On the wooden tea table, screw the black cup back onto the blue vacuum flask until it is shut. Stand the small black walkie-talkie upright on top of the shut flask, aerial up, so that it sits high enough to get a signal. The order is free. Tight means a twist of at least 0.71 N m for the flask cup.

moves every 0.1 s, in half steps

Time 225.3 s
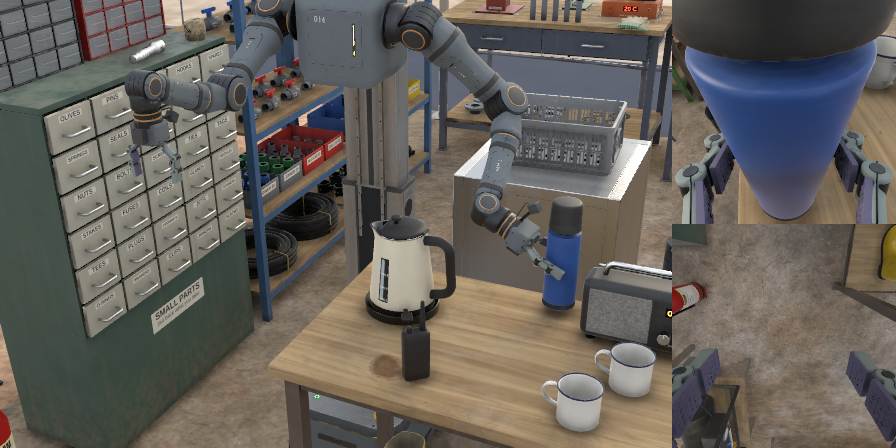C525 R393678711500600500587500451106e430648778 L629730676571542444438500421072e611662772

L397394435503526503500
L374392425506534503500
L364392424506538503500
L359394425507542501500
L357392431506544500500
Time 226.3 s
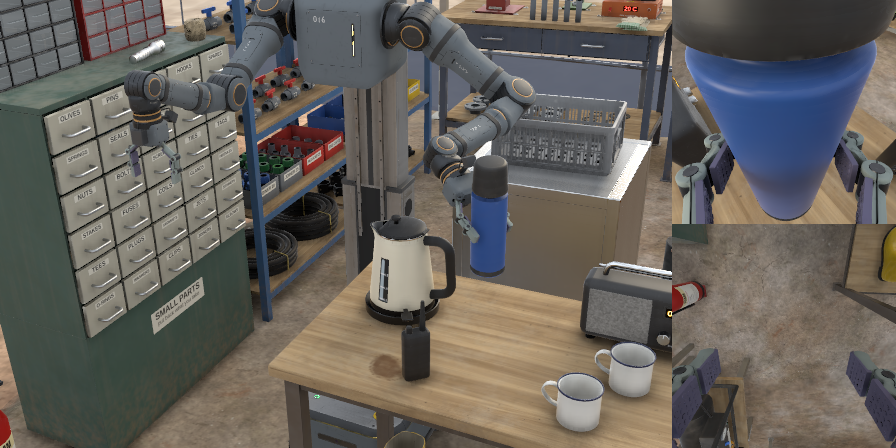C525 R393679711500600501589500453106e430648778 L577692651535548420407507464072e613655757

R492494503501446499500 L351380467500558492500
R492490500500430497500 L347382468500560489500
R496486496500418497500 L343390467500564492500
R498482490497414497500 L337404465501568493500
R501478487497412497500 L331428456501570499500
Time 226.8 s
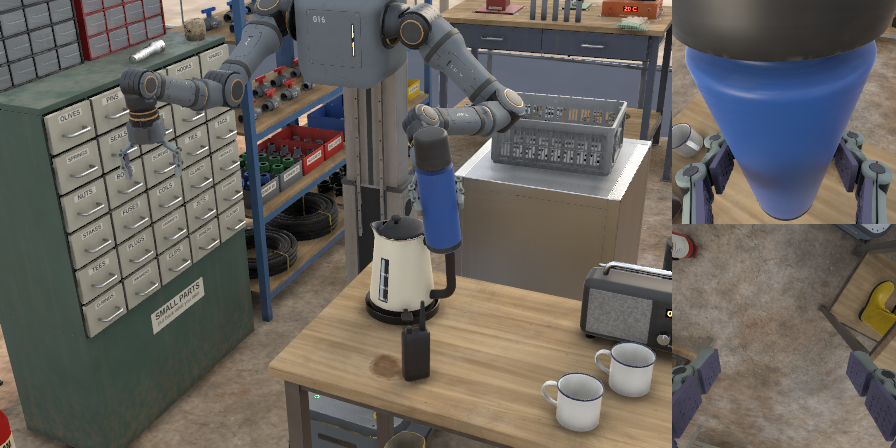C525 R392677710501600501600499500106e429644777 L548673644503549413401514504072e605660751

R505476483497410497500 L327456452504570504500
R509472481497410497500 L321484452505568510500
R510472480497410497500 L317508460508564512500
R513468480497410497500 L316526473508560515500
R516466479497410497500 L315536488509558514500
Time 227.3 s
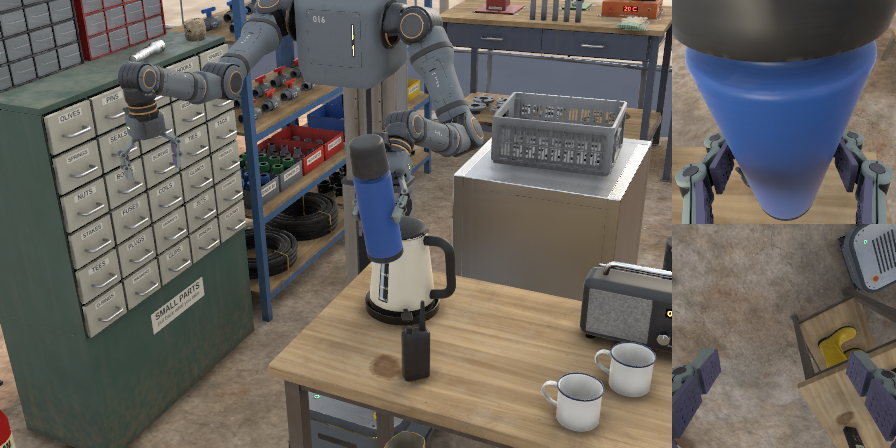C525 R393672705503600500582497557106e429638774 L515674635465554423411507545072e579672744

R518464481497410497500 L318540504509556514500
R520462481499412499500 L318540518508556512500
R523462481497412500500 L319540532506556511500
R527460479497412500500 L321540545505556510500
R532458480497410500500 L324538556503558506500
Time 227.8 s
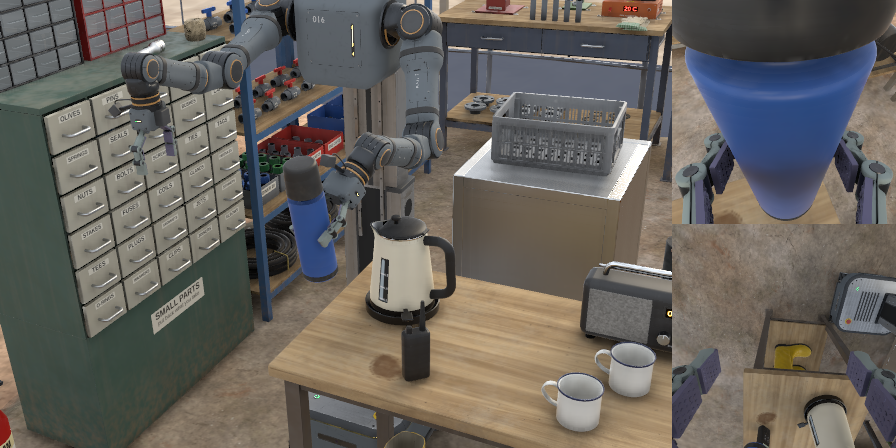C525 R397665700503600501536498593106e431630771 L481684638437554444433499574072e554674741

R535454480497410500500 L327536567502558507500
R540454480497410500500 L332532579500558506500
R543452480497410500500 L338530590499558507500
R546450480496410499500 L343530600496560507500
R550450478496410499500 L349528608495560509500
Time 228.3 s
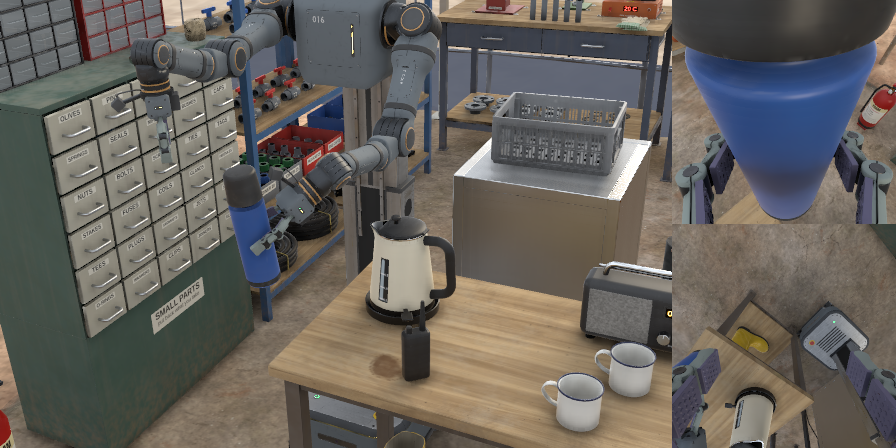C525 R405656695503600501476500597106e434622767 L449693653419552472466498594072e536670740

R553450478494412500500 L356528618495560509500
R556454478493412502500 L364528625493558510500
R558462478493412502500 L374530634495558512500
R557476479493416502500 L386532637495556512500
R547504484494434500500 L408528624496548510500
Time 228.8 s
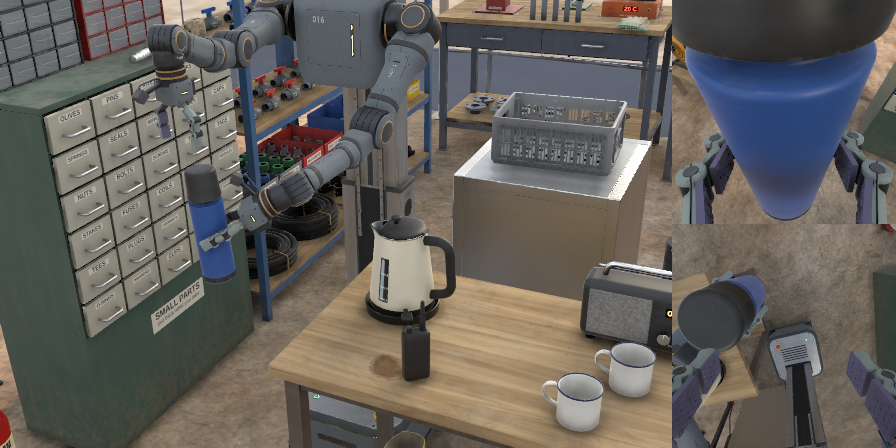C525 R415649690502600498427502568106e439616765 L424700676411546504504500600072e523663740

R534528490496456499500 L431522602496538507500
R520534496497476500500 L459512568497524506500
R510522501
hold
hold
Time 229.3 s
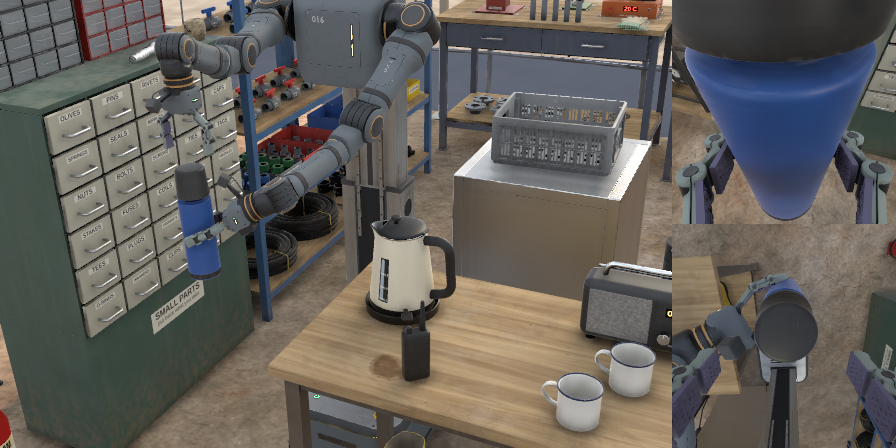C525 R418654688502600497417503556106e441620764 L417704687411543515518502598072e517659740

hold
hold
hold
hold
R503498506
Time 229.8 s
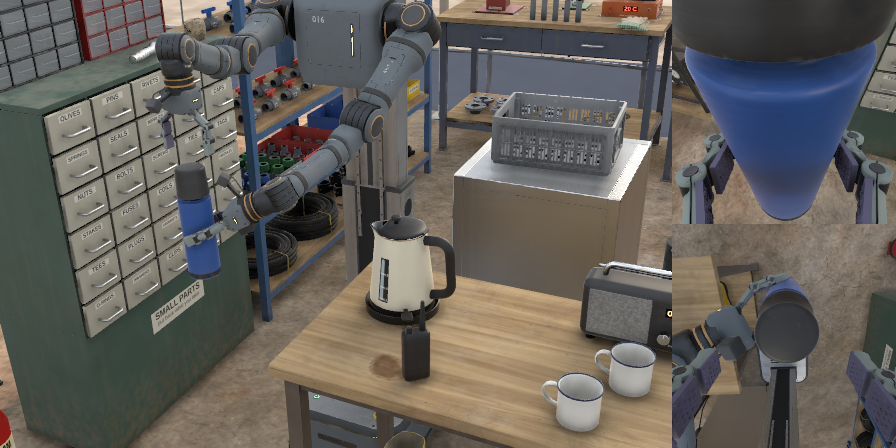C525 R418654688502600497417503556106e441620764 L417703687411543515518502598072e517659740

R505496510
hold
hold
hold
hold
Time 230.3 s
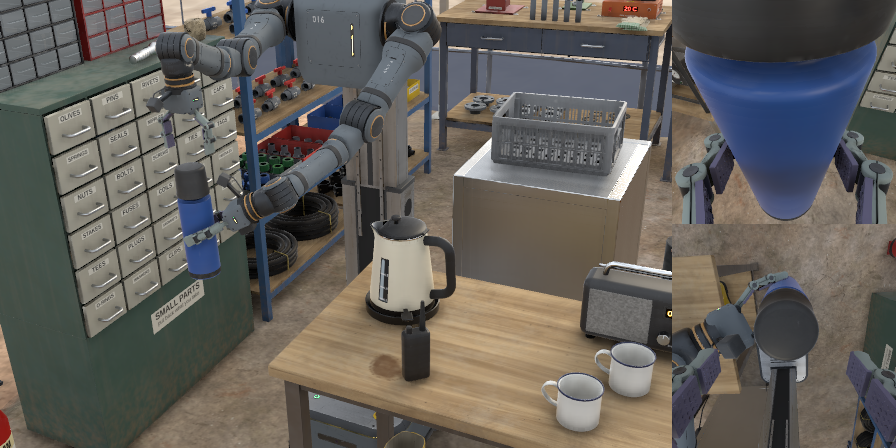C525 R418654689502600497417503556106e442622765 L417703687411543515518502598072e517659740

R502502504
R502518504
R500540503
R499562501
R497574500
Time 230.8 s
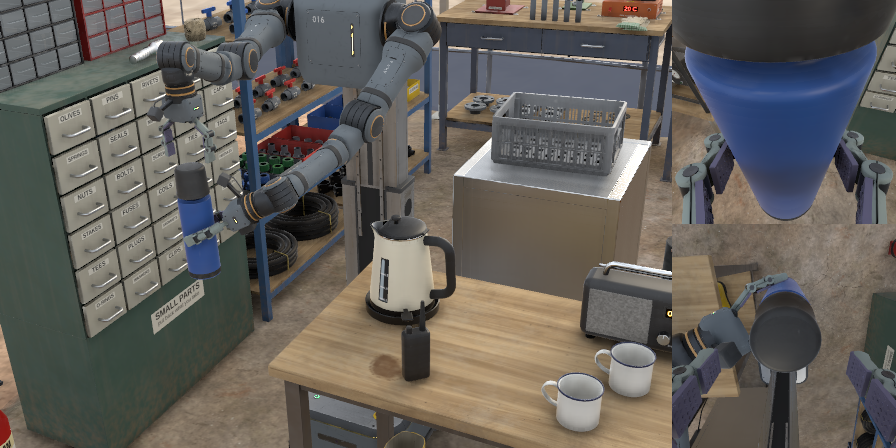C525 R418660689502600497417503556106e442624765 L417703687411543515518502598072e517659740

R497572500
R497566500
R499544501
hold
hold
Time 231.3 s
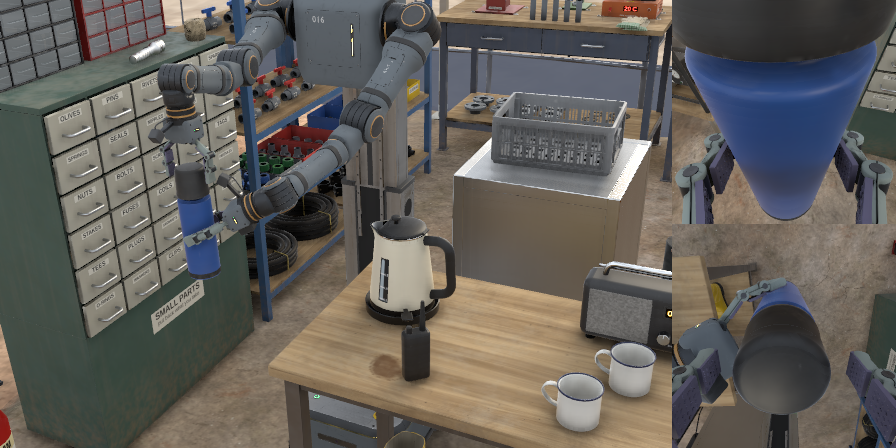C525 R417670688502600497417503556106e442628766 L417703687411543515518502598072e517659740

R503500506500500500460
R503498506500500500460
R503498506500500500460
R502496504500500500460
R502496504500500500460
